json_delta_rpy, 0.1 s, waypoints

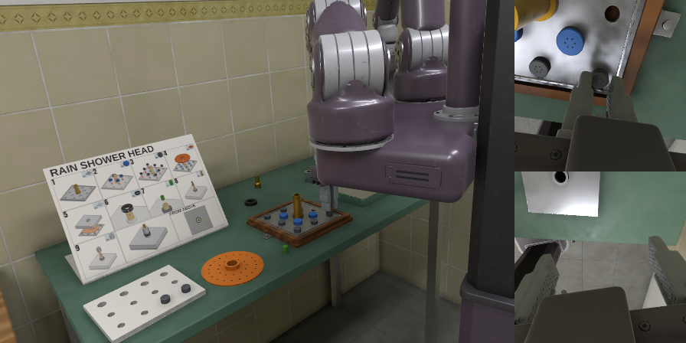R 263 -491 316, 0 0 -100, 0 -100 0, 94. L 306 -179 50, 0 1 -100, -25 -97 -1, 18. Base. Camera -211 756 510, 61 -73 -31, -79 -61 -10

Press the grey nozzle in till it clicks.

{"right": {"position": {"x": 0.0, "y": -0.4, "z": -0.2}, "rotation": {"roll": -0.2, "pitch": 0.3, "yaw": 0.0}}, "left": {"position": {"x": -0.4, "y": 0.0, "z": 0.3}, "rotation": {"roll": -0.6, "pitch": 0.1, "yaw": -0.4}, "grip": 0.00}, "base": {"forward": -0.4, "left": 0.7, "turn_left": 0.0}}
